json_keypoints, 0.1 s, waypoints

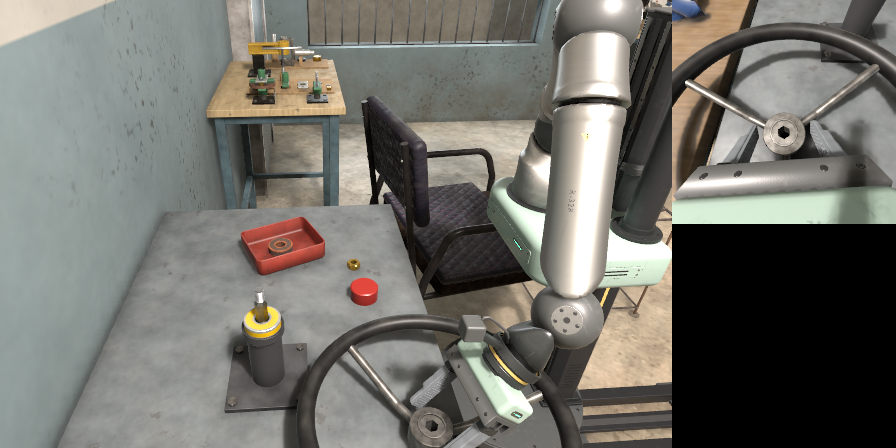R 410 491 36, 66 9 -75, 15 -99 1, 74. Base. Camera 566 852 589, -6 -84 -54, -100 8 0
{"arm": {"points": [331.3, 479.7, 125.7, 403.2, 537.4, 35.6, 417.0, 444.3, 36.1]}, "base": [0.0, 0.0, 0.000]}

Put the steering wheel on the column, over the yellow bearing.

{"arm": {"points": [331.5, 480.2, 126.2, 405.6, 524.3, 36.2, 415.0, 457.2, 36.5]}, "base": [-0.5, 0.0, 0.000]}
